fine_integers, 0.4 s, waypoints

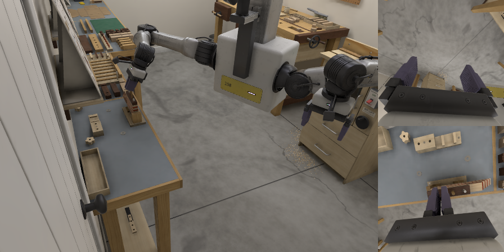R 382 -406 172, 42 -20 -88, -43 -90 0, 7. L 322 410 316, 0 0 -100, 0 -100 0, 94. Base. Camera 1080 531 784, -62 -52 -59, -65 76 2
38197,-40639,17179,28802,-6461,7153,655,32226,41020,31618,31413,18,4,9400,0,0,0

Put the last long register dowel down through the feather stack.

38195,-40641,14866,28803,-6462,7176,0,32228,41018,31619,31413,18,5,9400,66,-102,-6
